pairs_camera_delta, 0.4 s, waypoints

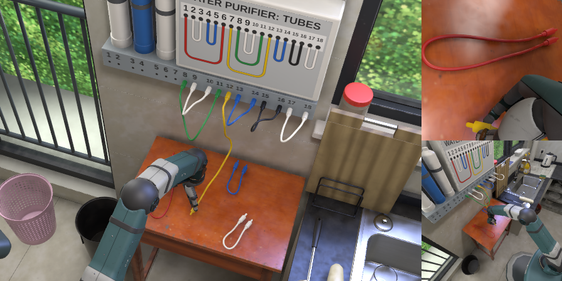R -57 230 1896, 18 93 30, -28 -25 93, 1, tips 15 35 124, 16 59 126, 7 44 67. Base. Camera 1649, 4 -63 -78

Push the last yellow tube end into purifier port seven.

position x=+1 y=-13 z=-16 rotation rx=+0.0 ry=-0.5 rz=-0.5 grip=-1 thumb thumb_x=+2 thumb_y=+18 thumb_z=-6 index index_x=+3 index_y=-17 index_z=-6 middle middle_x=+0 middle_y=+0 middle_z=-3 | base forward=+0 left=+0 turn_left=+0.0
